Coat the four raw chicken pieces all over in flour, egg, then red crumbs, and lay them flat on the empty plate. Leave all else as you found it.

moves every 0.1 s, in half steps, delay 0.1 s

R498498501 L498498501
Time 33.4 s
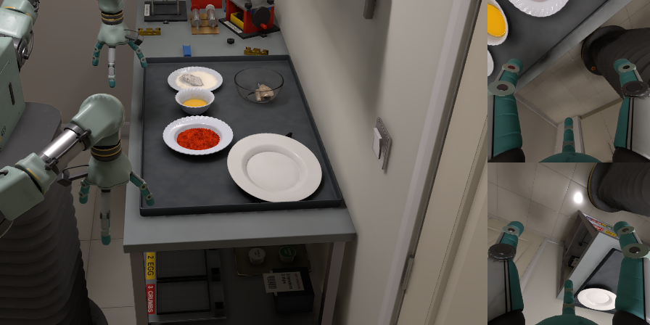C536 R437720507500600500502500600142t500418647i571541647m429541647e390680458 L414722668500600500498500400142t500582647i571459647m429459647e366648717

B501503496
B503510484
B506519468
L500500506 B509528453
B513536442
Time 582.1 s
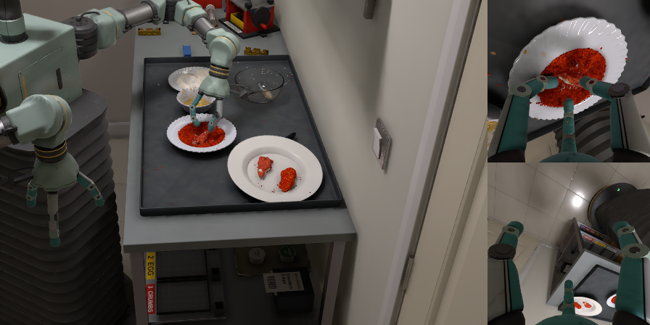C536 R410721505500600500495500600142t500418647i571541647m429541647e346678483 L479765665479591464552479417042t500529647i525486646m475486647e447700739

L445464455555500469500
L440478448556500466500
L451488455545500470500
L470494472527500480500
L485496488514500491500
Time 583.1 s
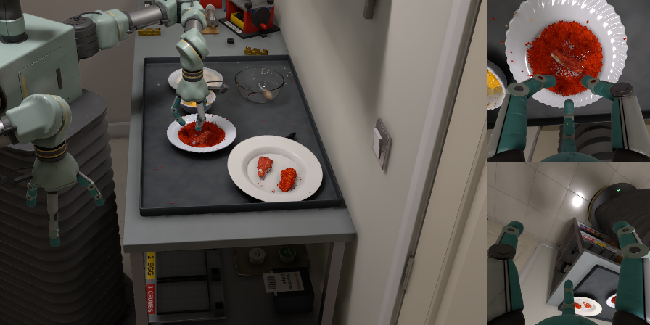C536 R410721505500600500495500600142t500418647i571541647m429541647e345678483 L470759657500600500550500413045t500531647i527485646m473485647e459697727

hold
hold
hold
hold
hold
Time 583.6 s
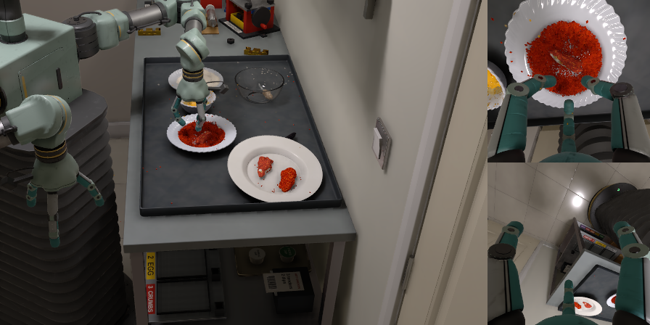C536 R410721505500600500495500600142t500418647i571541647m429541647e345678483 L470759657500600500549500413045t500531647i527485646m473485647e459697727

hold
hold
hold
hold
L508506499500514500500t500501500i501499500m499499500
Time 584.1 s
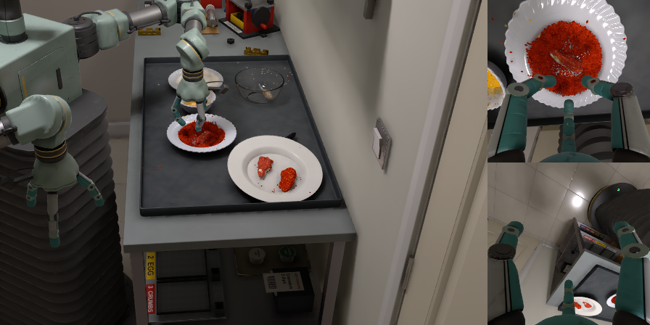C536 R410721505500600500495500600142t500418647i571541647m429541647e346678483 L470759657500600500549500413045t500531647i527485646m473485647e459697727

L520514497500530500500
L538528494500554500500
L548540492500568500500
L544548492499562498500
L530550496499544498500
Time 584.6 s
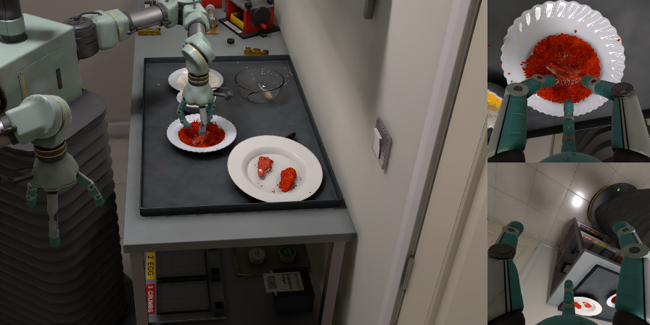C536 R410721505500600500495500600142t500418647i571541647m429541647e346678483 L475763656499600500528500404048t500532647i528484646m472484647e461698725

L514542497499524498500
L504532501t500495500i497502500m504503500
L498520501i496503500m505503500
Lt500495500m505503500
Lt500495500i496502500m505503500
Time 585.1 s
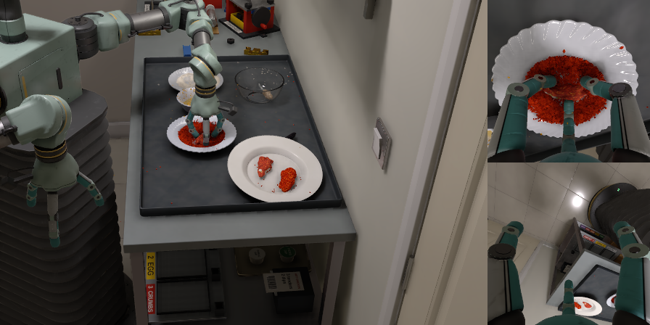C536 R410721505500600500495500600142t500418647i571541647m429541647e345678483 L479771656500600500508500400042t500528647i526485646m475486647e462701723

Lt500495500i496502500m505503500
Lt500495500i496502500m505503500
Lt500495500i496502500m505503500
Lt500494500i496502500m505503500
Lt500494499i496503500m505503499
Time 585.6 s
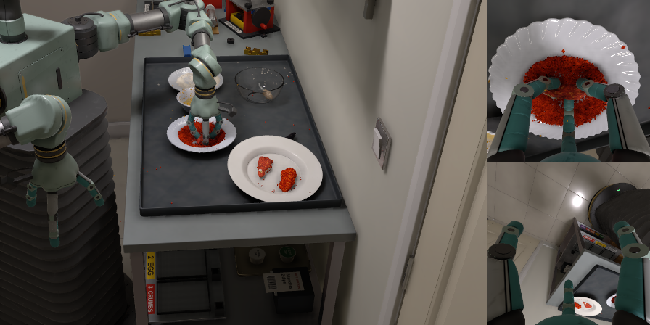C536 R410721505500600500495500600142t500418647i571541647m429541647e345678483 L479772656500600500508500400029t500522647i520488647m481489647e462701723

Lt500493499i495503500m506504499
Lt500493499m506504499
Li494503499m504502499
Lt500499499i493504499m502501499
hold
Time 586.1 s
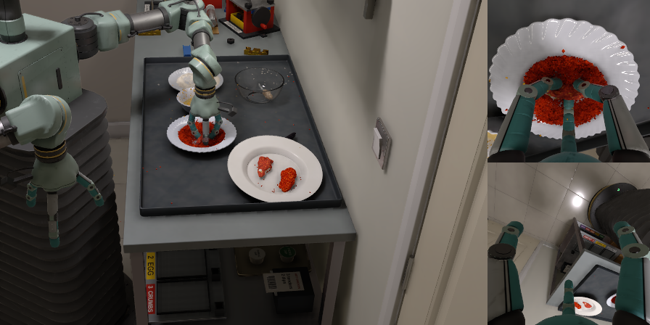C536 R410721505500600500495500600142t500418647i571541647m429541647e346678483 L479772656500600500508500400022t500517648i518490648m483490648e462701723

Li493504499
Li493504499
Lt500497499i496502498m505502498
Lt500494498i493504496m508504497
hold
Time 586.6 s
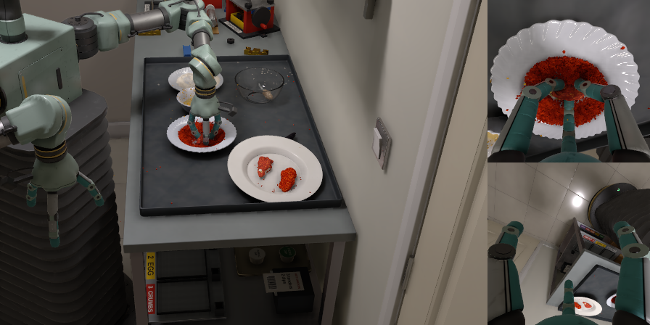C536 R410721505500600500495500600142t500418647i571541647m429541647e346678483 L479772656500600500508500400021t500519647i514492648m481490648e462701723

Lm508504497
L496500501
hold
L495500504
hold
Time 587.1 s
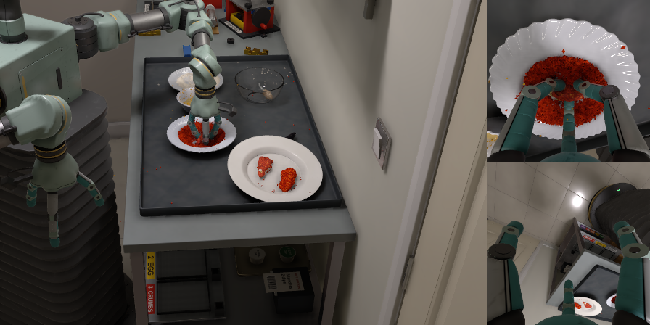C536 R410721505500600500495500600142t500418647i571541647m429541647e346678483 L479772656500600500508500400018t500517647i514493647m483490647e462701723

hold
L496498501
hold
hold
hold
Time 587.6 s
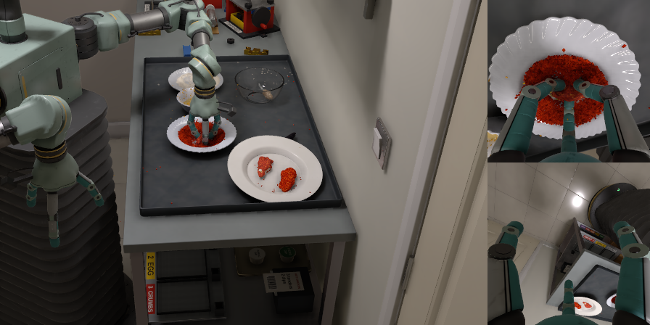C536 R410721505500600500495500600142t500418647i571541647m429541647e345678483 L478772656500600500508500400018t500517647i514493647m483491647e462701723

hold
hold
L498488501
L498472501
Re504500501 L498442501e500472500
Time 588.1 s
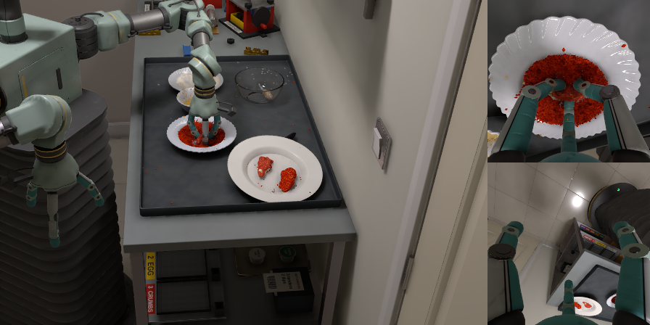C536 R410721505500600500495500600142t500418647i571541647m429541647e345678483 L478772656500600500508500400018t500517647i514493647m483491647e462701723

L497416505
L495400523495500497500
L490402546488500496500
L484426584478500491500
L479454615468500487500
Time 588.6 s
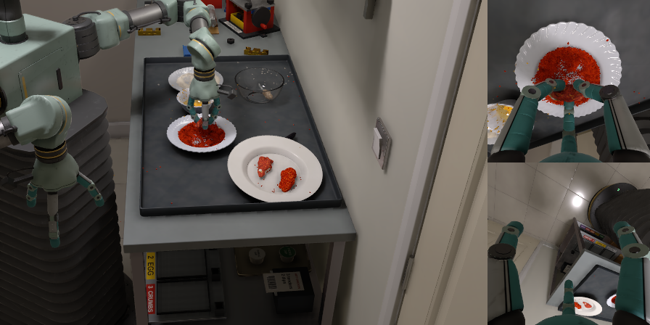C536 R410721505500600500495500600142t500418647i571541647m429541647e345678483 L478757658501600498508498400018t500517647i514493647m483491647e458695728

L476478637463500485500
L475490646461500484500
L475496646460500482500e290544596
L477500639463500483500e305548567
L479506615468500486500e344544540
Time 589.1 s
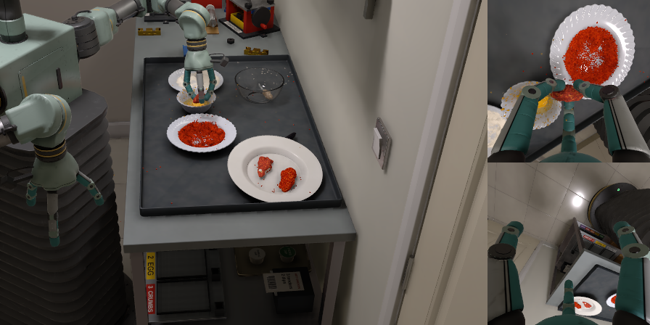C536 R410720506500600500495500600142t500418647i571541647m429541647e345678483 L474751683511596473507473404018t500517647i514493647m483491647e423700753

L484516585477500489500e391534520
L490534552
L494554525494500496500
L497566509497500499500
L497568503
